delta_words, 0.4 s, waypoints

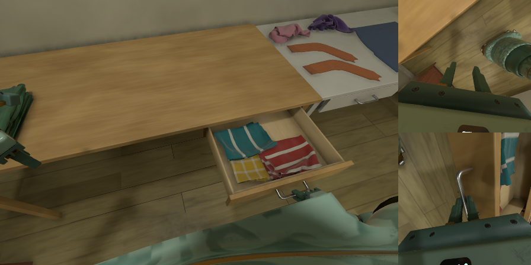R 365 671 169, -17 77 62, -21 -64 74, 12. L -433 402 190, -1 100 0, 86 0 -50, 39. Base. Head -15 56. Camera 1395, 0 83 56, 100 0 0

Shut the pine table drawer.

R left 41 up 1 away 156 tipaway 0 close 12 L right 0 B500500500
